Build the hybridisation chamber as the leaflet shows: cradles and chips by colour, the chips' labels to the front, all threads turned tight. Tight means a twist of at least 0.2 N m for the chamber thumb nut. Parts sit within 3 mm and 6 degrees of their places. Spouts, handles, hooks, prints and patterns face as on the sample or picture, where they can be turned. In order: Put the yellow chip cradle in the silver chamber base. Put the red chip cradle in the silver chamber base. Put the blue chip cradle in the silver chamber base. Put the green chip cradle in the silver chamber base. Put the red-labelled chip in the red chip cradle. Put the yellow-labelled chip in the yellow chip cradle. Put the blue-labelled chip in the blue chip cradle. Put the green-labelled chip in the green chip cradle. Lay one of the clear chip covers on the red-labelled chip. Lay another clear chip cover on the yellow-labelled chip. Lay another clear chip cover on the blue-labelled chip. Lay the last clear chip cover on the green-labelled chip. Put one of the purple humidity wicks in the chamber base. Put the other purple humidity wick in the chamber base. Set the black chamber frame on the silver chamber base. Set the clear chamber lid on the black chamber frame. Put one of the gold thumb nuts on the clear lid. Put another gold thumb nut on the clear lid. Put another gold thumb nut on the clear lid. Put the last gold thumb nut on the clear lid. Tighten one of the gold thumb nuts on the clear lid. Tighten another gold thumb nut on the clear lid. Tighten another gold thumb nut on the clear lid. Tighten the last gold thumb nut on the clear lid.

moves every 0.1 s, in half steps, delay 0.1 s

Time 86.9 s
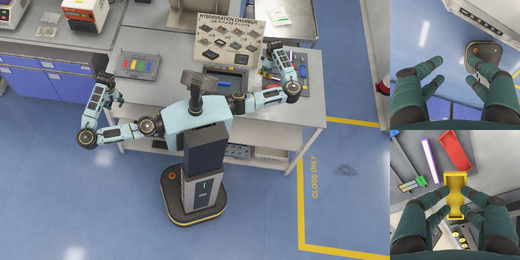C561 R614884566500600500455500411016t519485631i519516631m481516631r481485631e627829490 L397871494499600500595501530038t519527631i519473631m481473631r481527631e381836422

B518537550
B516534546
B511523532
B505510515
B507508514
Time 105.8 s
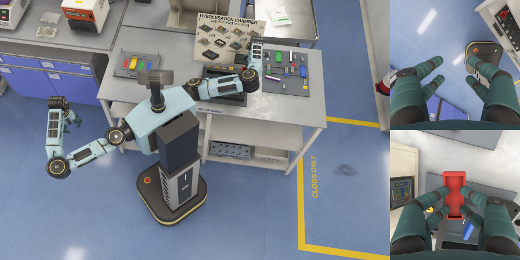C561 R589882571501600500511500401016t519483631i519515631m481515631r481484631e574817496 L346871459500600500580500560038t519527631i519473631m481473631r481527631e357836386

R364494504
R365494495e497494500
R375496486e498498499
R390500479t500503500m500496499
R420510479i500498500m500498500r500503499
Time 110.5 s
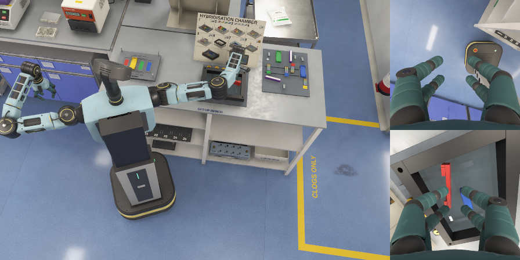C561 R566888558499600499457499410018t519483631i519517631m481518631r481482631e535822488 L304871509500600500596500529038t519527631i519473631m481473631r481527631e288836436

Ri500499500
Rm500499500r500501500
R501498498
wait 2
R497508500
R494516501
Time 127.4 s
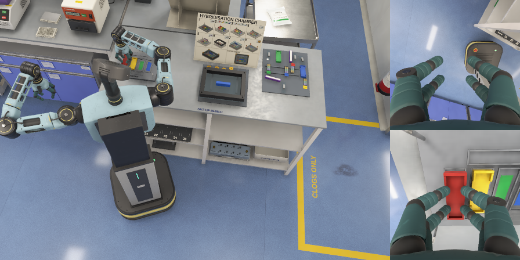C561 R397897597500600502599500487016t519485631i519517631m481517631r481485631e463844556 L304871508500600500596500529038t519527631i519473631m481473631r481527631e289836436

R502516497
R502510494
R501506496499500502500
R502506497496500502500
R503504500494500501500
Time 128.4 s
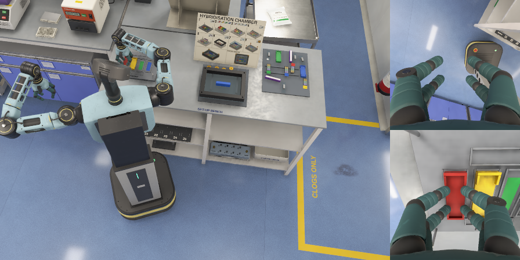C561 R397901597500600500599500487016t519485631i519517631m481517631r481485631e462846555 L304871508500600500596500529038t519527631i519473631m481473631r481527631e289836436

hold
Rt500504498i500493497m500495498r500505498
Rt500498499i500500499m500501499r500498499
Rt500494500i500504500m500504500r500494500
Rt500493500i500505500m500505500r500493500
Rr500495501
Rt500498500
hold
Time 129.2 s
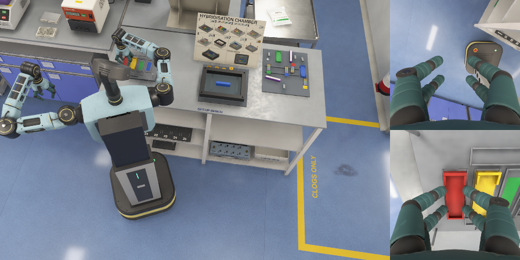C561 R397901597500600500599500487026t519478631i519520631m481521631r481479631e462846555 L304871508500600500596500529038t519527631i519473631m481473631r481527631e289836436

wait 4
R504484498t500499500i500501500m500501500r500499499
R504468498
R503444500r500499500
R501426498
R501414498
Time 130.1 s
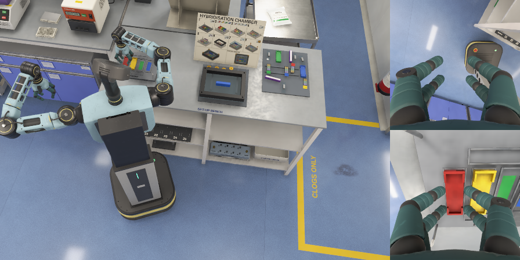C561 R397897597500600500599500487029t519477631i519522631m481522631r481478631e462844555 L304871508500600500596500529038t519527631i519473631m481473631r481527631e289836436

R502416497
R502444497
R504476498
hold
R503502500
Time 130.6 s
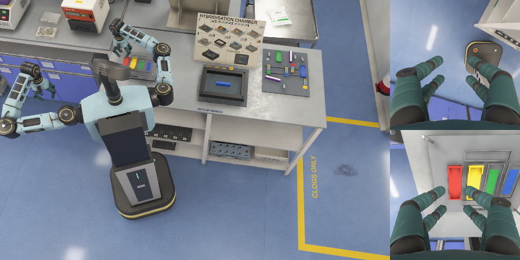C561 R397883597500600500599500487029t519477631i519522631m481522631r481477631e462838556 L304871508500600500596500529038t519527631i519473631m481473631r481527631e289836436

hold
hold
hold
B499498500
B497494501
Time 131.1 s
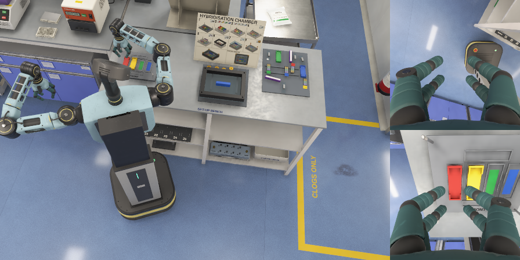C561 R397883597500600500599500487029t519477631i519522631m481522631r481477631e462838556 L304871508500600500596500529038t519527631i519473631m481473631r481527631e289836436

B493488503
B490481504
B486474505
B483468506
B480462507
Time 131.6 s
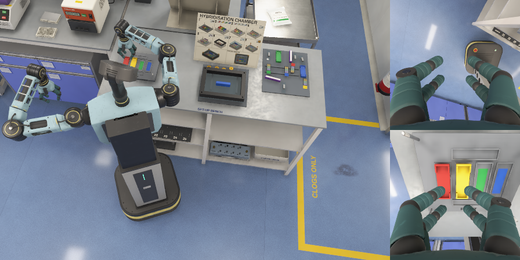C561 R406883594500600500599500488029t519477631i519522631m481522631r481477631e470838555 L314871505500600500595500530038t519527631i519473631m481473631r481527631e298836433

B478457508
B475453509
B473449509
B472445510
B470442511
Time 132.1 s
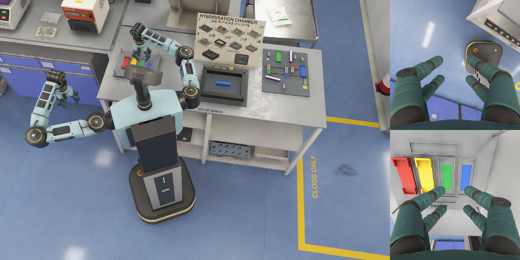C561 R430883589500600500600500491029t519477631i519522631m481522631r481477631e494838551 L341871496500600500594500533038t519527631i519473631m481473631r481527631e325836424

B469440511
B468439511
B467438512
B467438512
B468438512
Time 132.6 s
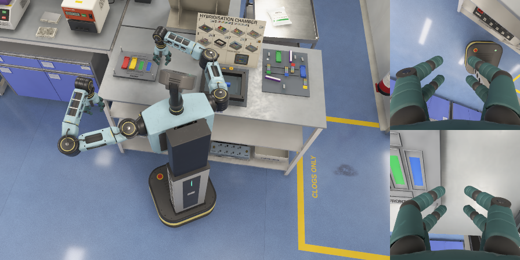C561 R462883582500600500600500496029t519477631i519522631m481522631r481477631e526838548 L376871486500600500593500537038t519527631i519473631m481473631r481527631e364836413

B469439511
B470441511
B471445510
B472448510
B475452509
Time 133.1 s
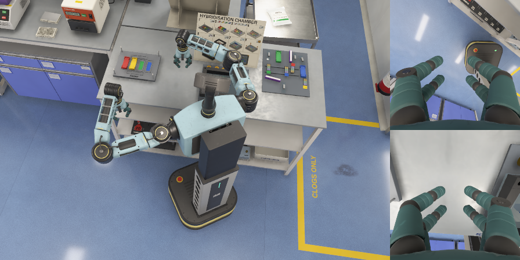C561 R492883578500600500600500500029t519477631i519522631m481522631r481477631e558838546 L411871478500600500591500541038t519527631i519473631m481473631r481527631e402836405

B477456508
B480461507
B483467506
B486473505
B489479504
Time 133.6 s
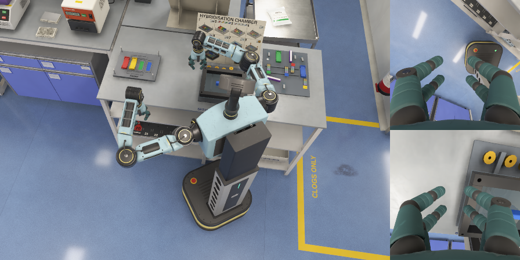C561 R513883576500600500600500503029t519477631i519522631m481522631r481477631e581838545 L435871473500600500590500544038t519527631i519473631m481473631r481527631e429836400

B492486503
B495492502
hold
hold
hold
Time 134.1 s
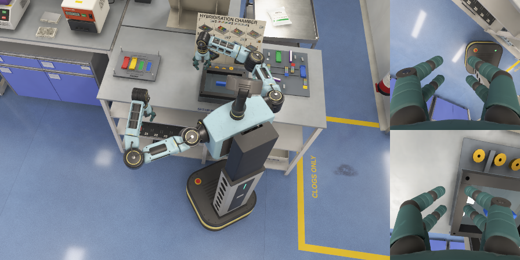C561 R518883575500600500600500503029t519477631i519522631m481522631r481477631e588838545 L441871472500600500590500544038t519527631i519473631m481473631r481527631e438836398

hold
hold
R520498500
R539500502
R569502505
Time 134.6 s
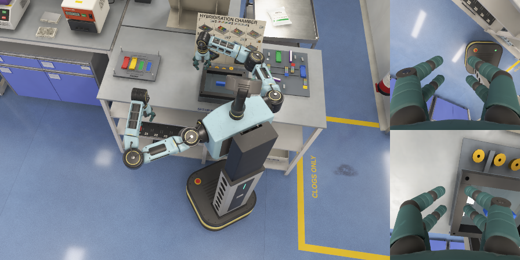C561 R519883575500600500600500503029t519477631i519522631m481522631r481477631e589838545 L440871472500600500590500544038t519527631i519473631m481473631r481527631e438836398

R596502505
R621500506500502500500
R634500509
R641500509498504499500
R642502508
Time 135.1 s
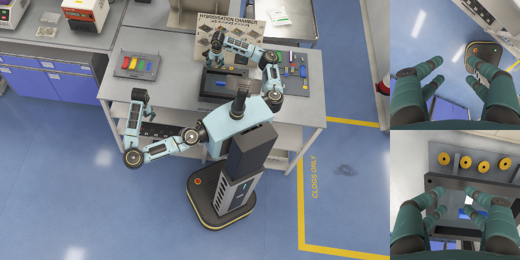C561 R541884577500600501600500503029t519477631i519522631m481522631r481477631e609840547 L440871472500600500590500544038t519527631i519473631m481473631r481527631e438836398

R642502508498504499500
R642502508
R644502509498504499500
R644500509498504499500
R644500509498504499500
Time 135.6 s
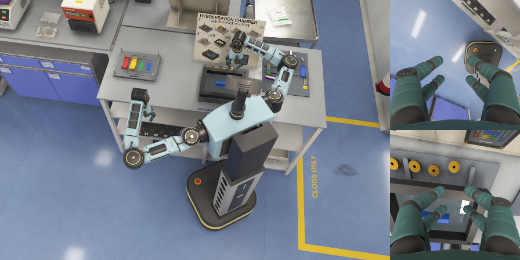C561 R574884579499600500600501500029t519477631i519522631m481523631r481477631e639840539 L441871472500600500590500544038t519527631i519473631m481473631r481527631e438836398

R642500508498504499500
R641500509501504498500
R640502508501504498500
R641502507501504498500
R642500508498504499500
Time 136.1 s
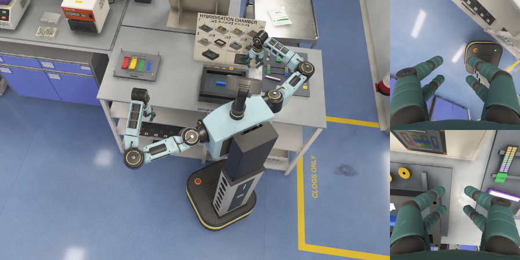C561 R604885581499600500600501497029t519477631i519522631m481523631r481477631e656838526 L441871472500600500590500544038t519527631i519473631m481473631r481527631e438836398

R641500509498504499500
R640500508500504500500
R640502508501504498500
R641502507501504498500
R641500507501504498500
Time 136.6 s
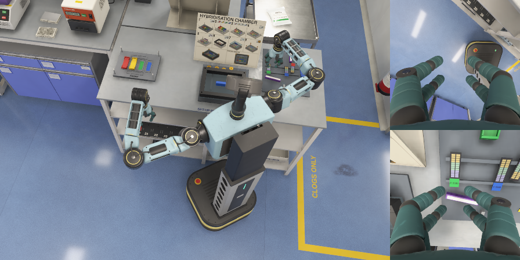C561 R631885584499600500600501494029t519477631i519522631m481523631r481477631e664835516 L441871472500600500590500544038t519527631i519473631m481473631r481527631e438836398

R641500507501504498500
R640500508
R640502508501504498500
R640504508
R635508507500504497500
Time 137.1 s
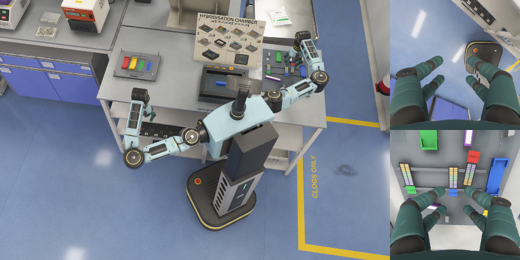C561 R661886586499600500600501491029t519477631i519522631m481523631r481477631e667833509 L441871472500600500590500544038t519527631i519473631m481473631r481527631e438836398

R622522505
R600538503
R566548502
R533546503
R510530500
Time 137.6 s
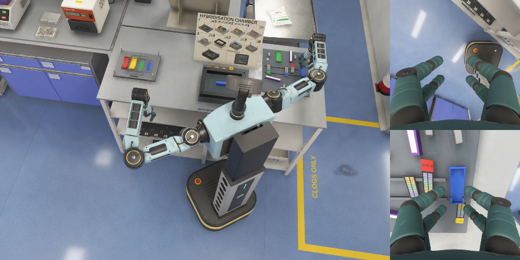C561 R683892587499600499600501490029t519477631i519522631m481523631r481477631e666835513 L441871472500600500590500544038t519527631i519473631m481473631r481527631e438836398

hold
hold
hold
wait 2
R497500498
R494498498
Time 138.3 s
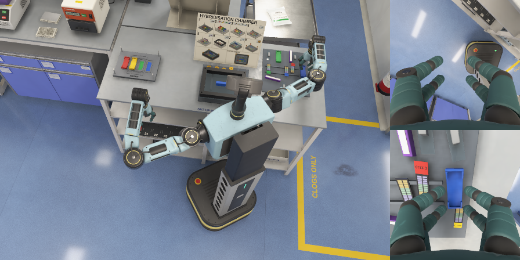C561 R684895587500600500600500490029t519477631i519522631m481523631r481477631e666835513 L441871472500600500590500544038t519527631i519473631m481473631r481527631e438836398

hold
R497498498
hold
hold
R500504497500502500500t500504500i500496500m500496500r500505500
R500512497500504500500
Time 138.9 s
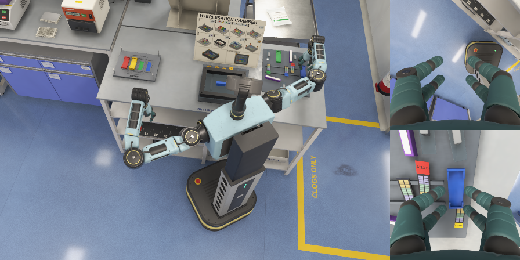C561 R683895587500600500600500490029t519477631i519522631m481523631r481477631e666835513 L441871472500600500590500544038t519527631i519473631m481473631r481527631e438836398

R500520497500508500500t500501500i500499500m500499500r500502500
R501526498502510501500t500503499i500493498m500494499r500506498
R501528498502510501500t500499500i500499500m500501500r500501500
R501528498t500503500i500495499m500495499r500506499
R500524497t500505499i500494498m500494498r500507498
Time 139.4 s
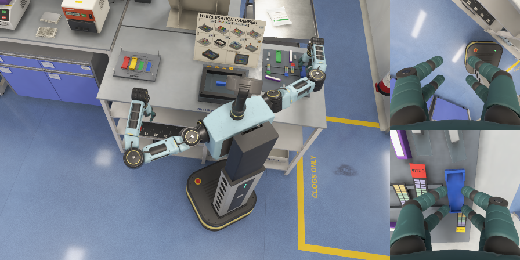C561 R684900587500600500599500485020t519481630i519517630m481518630r481483630e665836513 L441871472500600500590500544038t519527631i519473631m481473631r481527631e438836398

R500518497
R498512499t500502499i500498499m500497499r500502499
R500508497t500497501i500504501m500503501r500495501
Rt500495501i500508502m500507502r500492502
Rt500495501r500492502
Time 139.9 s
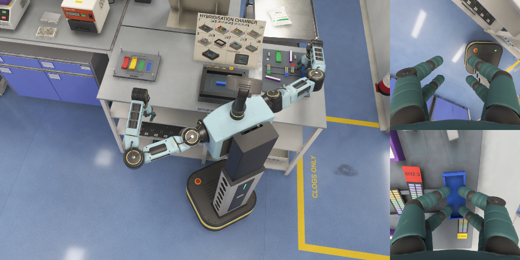C561 R684904587499600500599501484012t519485630i519513629m481513629r481488629e665837514 L441871472500600500590500544038t519527631i519473631m481473631r481527631e438836398

Rt500495501
R501502498t500503501i500498502m500498502r500504501
Ri500498501m500498501r500505500
Ri500497501m500497501r500505500
R500504500500500500500t500506500i500495500m500496500r500506500
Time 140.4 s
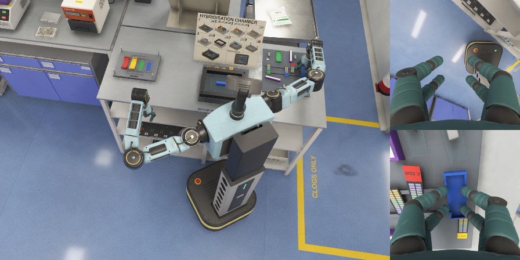C561 R684904587500600500599500484017t519483631i519516631m481516631r481484631e665837514 L441871472500600500590500544038t519527631i519473631m481473631r481527631e438836398

Rt500506500m500496500r500505500
R498504499t500501499i500495500m500495500r500505500
Ri500496500m500496500r500500499
Rt500499499i500496500m500496500
Ri500496500m500496500r500499499
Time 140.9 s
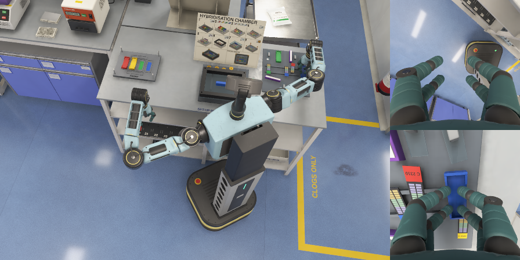C561 R683904587500600500599500483008t519486631i519511631m481511631r481488632e665837514 L440871472500600500590500544038t519527631i519473631m481473631r481527631e437836398

Ri500496500m500496500
Ri500496500
Ri500501500m500501500r500501500
Rt500504499i500496498m500496498r500506498
Rt500506498i500494497m500494497r500508497
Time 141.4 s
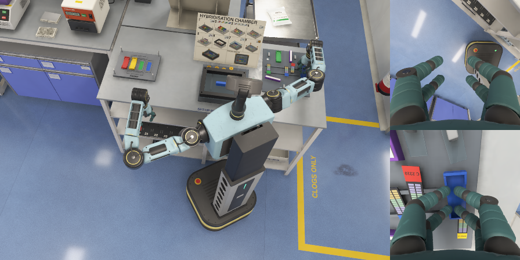C561 R684904587500600500599500483004t519485631i519506630m481506630r481487631e665837514 L441871472500600500590500544038t519527631i519473631m481473631r481527631e437836398

hold
Rt500503499
Ri500498499m500497499
Rt500502501i500502502m500501502r500497501
hold
Rt500503501
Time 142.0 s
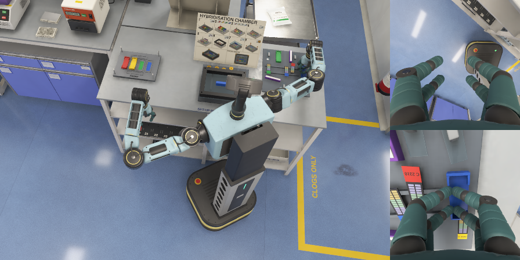C561 R684904587500600500599500484000t519489630i519503629m481503629r481490630e665837514 L441871472500600500590500544038t519527631i519473631m481473631r481527631e438836398

Rt500504501
R501500498t500505500
Rt500503498i500498499m500498499r500503499
Rt500505497i500493497m500493497r500508497
hold
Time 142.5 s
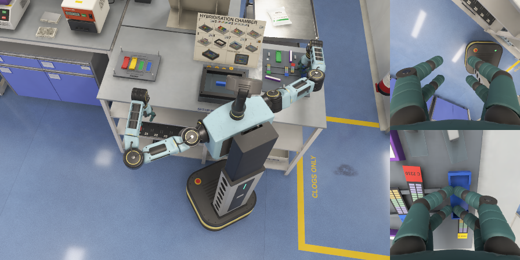C561 R683904587500600500599500484000t519491632i519504630m481504630r481489630e665837514 L441871472500600500590500544038t519527631i519473631m481473631r481527631e438836398

hold
R500498497m500495498
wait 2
Rt500504498i500495498m500496498r500505498
Rt500499499i500501499m500502499r500501499
Rt500492500i500511501m500512501r500494501
Rt500489500i500517501m500517501r500490501
Rt500490500
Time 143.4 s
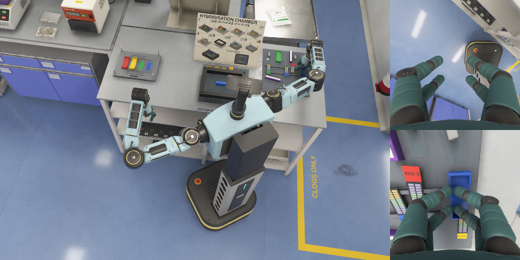C561 R684904587500600500599500483005t519487631i519508630m481508630r481488630e665836514 L441871472500600500590500544038t519527631i519473631m481473631r481527631e438836398

Ri500512501m500512501
Rt500498500i500508500
Rm500505500
Ri500504500m500504500
Ri500499500
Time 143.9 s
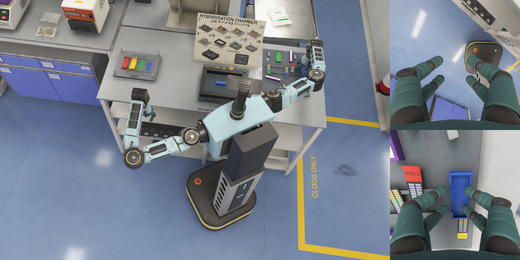C561 R684904587500600500599500483027t519479631i519523631m481522631r481480631e665836514 L441871472500600500590500544038t519527631i519473631m481473631r481527631e438836398

hold
Ri500497501m500501501
Rm500500501
Ri500497500m500499501
Rt500498500i500499500m500501500r500497500
R498490499i500501500m500501500
R498472499i500502500r500498500
R500458497m500499500
R500452497
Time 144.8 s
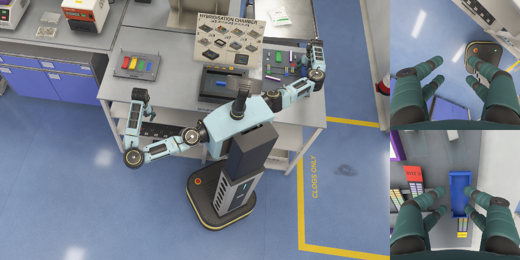C561 R684902587500600500599500484027t519478631i519521631m481524631r481478631e665836514 L441871472500600500590500544038t519527631i519473631m481473631r481527631e437836398

R501462496
R500476497
hold
hold
hold
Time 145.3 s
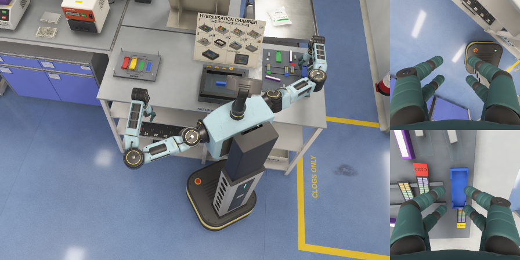C561 R684896587500600500599500484028t519477631i519522631m481523631r481478631e666835513 L441871472500600500590500544038t519527631i519473631m481473631r481527631e438836398

R505508496
R510518497
R512530497500498500500
R510536497
R507536498
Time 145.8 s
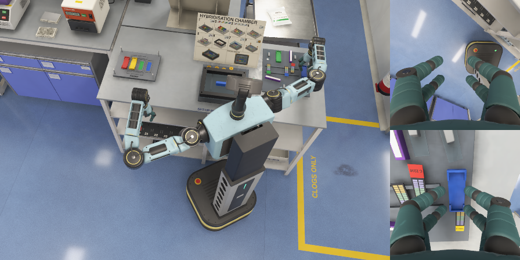C561 R685900587500600500599500484029t519477631i519522631m481523631r481478631e665836514 L441871472500600500590500544038t519527631i519473631m481473631r481527631e438836398

R502530497
R500520497
R500508497
hold
Rt500504500i500494500m500494500r500505500
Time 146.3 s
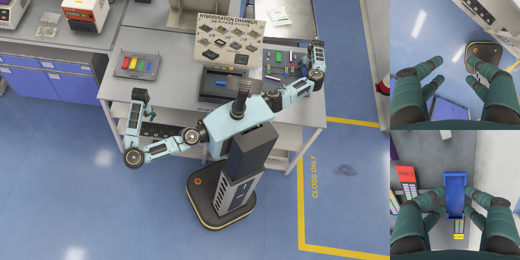C561 R686904587500600500599500484029t519477631i519522631m481523631r481478631e665837514 L441871472500600500590500544038t519527631i519473631m481473631r481527631e438836398

hold
Rt500504500m500494500r500505500
Rt500504500i500494500m500494500r500505500
Rt500504500i500494500m500494500r500505500
Rt500504500i500494500m500494500r500505500
